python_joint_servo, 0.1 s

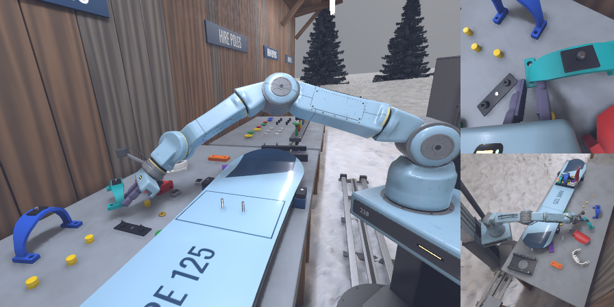R joints 33 65 33 60 0 16 129, 846 -194 46, 79 13 -60, 20 -98 5, 17. Torso joints 476. Base. Camera 715 425 325, -25 -92 -30, -96 28 -7
arm.servo_j([0.580, 1.139, 0.582, 1.049, -0.002, 0.273, 2.255])
arm.gripper.move(0.017)
torso.move(0.476)
base.move(0.000, 0.000, 0.000)

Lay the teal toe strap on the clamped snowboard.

arm.servo_j([0.558, 1.039, 0.515, 1.102, -0.166, 0.361, 2.237])
arm.gripper.move(0.010)
torso.move(0.477)
